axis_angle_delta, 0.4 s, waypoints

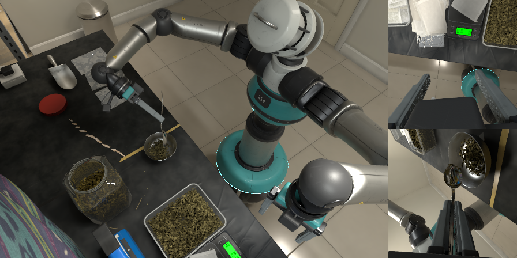R 401 -137 109, -39 77 -50, -19 -60 -78, 6. L 364 333 225, 0 0 -100, 25 -97 0, 80. Camera 606 348 822, -32 -45 -83, -82 57 0

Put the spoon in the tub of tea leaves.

right position: 0.3 2.2 1.5; rotation: -0.22 -0.90 0.37 40.8; gripper: 0.0
left position: -0.1 0.0 0.1; rotation: 0.25 0.58 -0.77 0.3
